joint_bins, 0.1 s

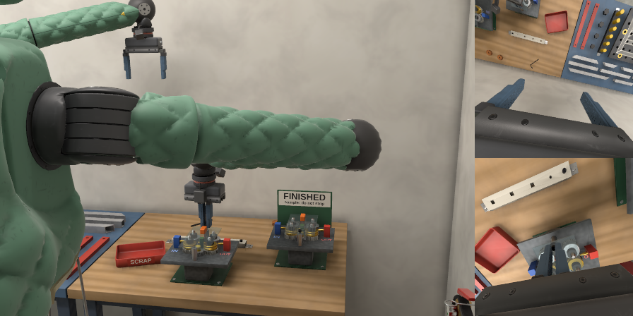R joints 73 57 -92 117 74 -79 -111, 660 -264 131, 1 0 -100, -12 -99 0, 8. L joints 102 18 -85 73 -82 101 -124, 900 -17 539, 0 0 -100, 0 100 0, 110. Torso joints 839. Base. Camera -766 -657 718, 95 19 -26, 19 -98 -3

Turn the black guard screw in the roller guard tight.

125 128 132 128 127 126 171 1 128 128 128 128 128 128 128 255 128 128 128 128
